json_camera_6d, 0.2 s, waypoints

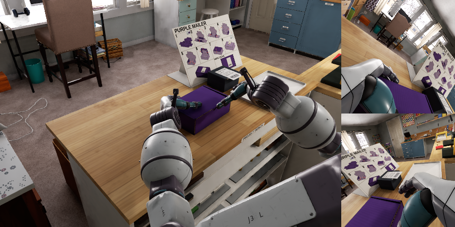R 231 -64 1041, -57 31 76, 60 -47 65, 119, tips 22 -14 152, 30 129 153, 6 130 155. L 66 -45 1093, 72 -11 68, 69 22 -69, 96, tips 25 1 154, 30 -116 155, 6 -116 154. Base. Camera 652, 0 -82 -57
{"right": {"position": [0.231, -0.064, 1.041], "rotation": [-0.554, -0.829, -0.082, 0.603, -0.467, 0.646], "gripper": 0.119, "thumb": [0.022, -0.014, 0.152], "index": [0.030, 0.129, 0.153], "middle": [0.006, 0.130, 0.155]}, "left": {"position": [0.066, -0.045, 1.093], "rotation": [0.074, -0.968, -0.240, 0.688, 0.224, -0.690], "gripper": 0.096, "thumb": [0.025, 0.001, 0.154], "index": [0.030, -0.116, 0.155], "middle": [0.006, -0.116, 0.154]}, "base": [0.000, 0.000, 0.000]}

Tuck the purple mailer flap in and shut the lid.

{"right": {"position": [0.240, -0.070, 1.051], "rotation": [-0.475, -0.879, -0.039, 0.643, -0.378, 0.667], "gripper": 0.110, "thumb": [0.022, -0.007, 0.153], "index": [0.030, 0.118, 0.154], "middle": [0.006, 0.123, 0.154]}, "left": {"position": [0.059, -0.062, 1.079], "rotation": [0.134, -0.959, -0.249, 0.666, 0.273, -0.694], "gripper": 0.088, "thumb": [0.021, -0.005, 0.154], "index": [0.030, -0.112, 0.155], "middle": [0.006, -0.115, 0.154]}, "base": [0.000, 0.000, 0.000]}
